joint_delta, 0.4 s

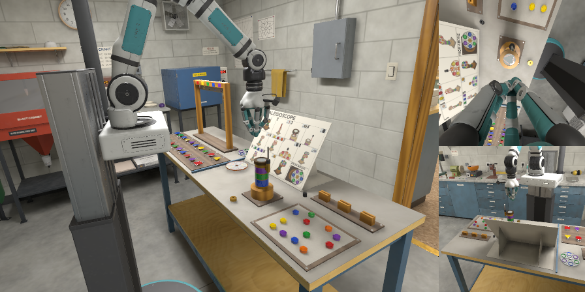R joints 2 13 123 0 44 -152, 485 -14 267, 0 -1 -100, -87 49 0, 0, tips 0 -6 147, 11 -4 152, 5 5 148, -5 7 151, -10 -3 151. Torso joints 806. Base. Camera 121 -896 535, 23 92 -32, 96 -26 -6

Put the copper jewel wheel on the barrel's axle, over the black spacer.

R501500500502500498542t500464506i532491503m523531505r476529504l466491504 B500500500
